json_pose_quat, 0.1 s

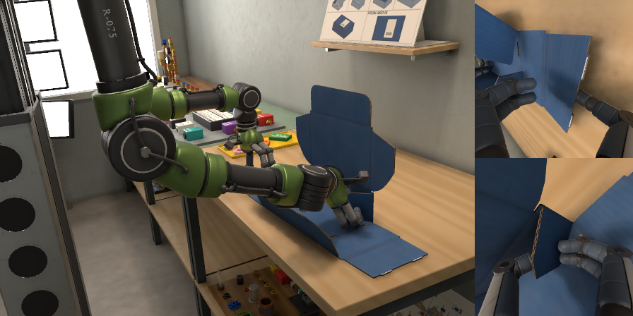R 567 -93 822, 63 19 -75, -34 -80 -50, 1, tips 0 -4 131, 12 14 121, -12 15 127. L 463 211 826, 9 -59 -80, -11 79 -60, 48, tips 0 34 130, 12 -32 130, -12 -32 130. Base. Camera 42 -903 1301, 28 90 -33, 94 -32 -9
{"right": {"position": [0.567, -0.093, 0.822], "rotation": [0.193, -0.900, 0.255, -0.297], "gripper": 0.001, "thumb": [0.000, -0.004, 0.131], "index": [0.012, 0.014, 0.121], "middle": [-0.012, 0.015, 0.127]}, "left": {"position": [0.463, 0.211, 0.826], "rotation": [0.025, -0.067, 0.946, -0.316], "gripper": 0.048, "thumb": [0.000, 0.034, 0.130], "index": [0.012, -0.032, 0.130], "middle": [-0.012, -0.032, 0.130]}, "base": [0.000, 0.000, 0.000]}

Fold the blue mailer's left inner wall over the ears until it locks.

{"right": {"position": [0.564, -0.091, 0.810], "rotation": [0.199, -0.900, 0.255, -0.292], "gripper": 0.000, "thumb": [0.000, 0.012, 0.119], "index": [0.012, 0.012, 0.127], "middle": [-0.012, 0.010, 0.126]}, "left": {"position": [0.464, 0.206, 0.841], "rotation": [0.028, -0.066, 0.931, -0.359], "thumb": [0.000, 0.033, 0.129], "middle": [-0.012, -0.033, 0.130]}, "base": [0.000, 0.000, -0.001]}
